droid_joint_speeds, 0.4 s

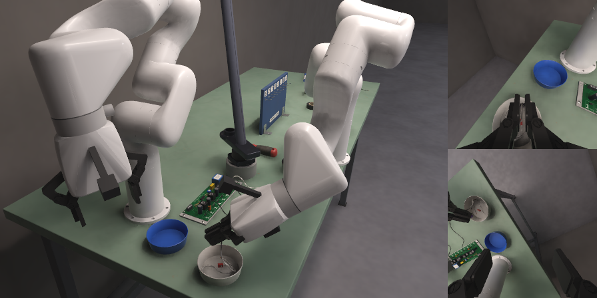R joints -52 -43 18 152 21 71 -50, 313 -445 227, 9 10 -99, 8 -99 -9, 89. L joints 34 35 22 106 75 40 -127, 333 -244 99, -37 -75 -55, -90 44 0, 7. Camera 838 -482 594, -79 40 -47, 45 89 0

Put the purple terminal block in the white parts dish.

[0.00, 0.00, 0.00, 0.00, 0.00, 0.00, 0.00, 0.00, -0.02, 0.23, 0.02, -0.05, 0.10, -0.07, -0.24, 1.00]
